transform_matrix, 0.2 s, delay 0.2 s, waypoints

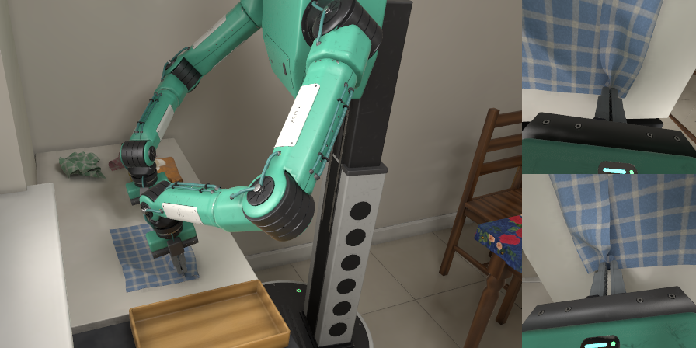R 458 -9 814, -20 -3 -98, 97 15 -20, 6. L 413 224 813, -21 -3 -98, -97 -15 21, 2. Base. Camera 501 1206 1633, -24 -84 -49, -97 23 7
right matrix: -0.155 0.968 -0.196 0.458 0.988 0.152 -0.030 -0.009 0.001 -0.198 -0.980 0.814; gripper: 0.006
left matrix: 0.154 -0.966 -0.208 0.413 -0.988 -0.151 -0.029 0.224 -0.003 0.210 -0.978 0.813; gripper: 0.002
base: 0.000 0.000 0.000

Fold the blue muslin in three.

right matrix: -0.155 0.960 -0.232 0.466 0.988 0.151 -0.034 -0.008 0.002 -0.235 -0.972 0.806; gripper: 0.004
left matrix: 0.154 -0.958 -0.244 0.420 -0.988 -0.150 -0.034 0.226 -0.004 0.246 -0.969 0.805; gripper: 0.000
base: 0.000 0.000 0.001
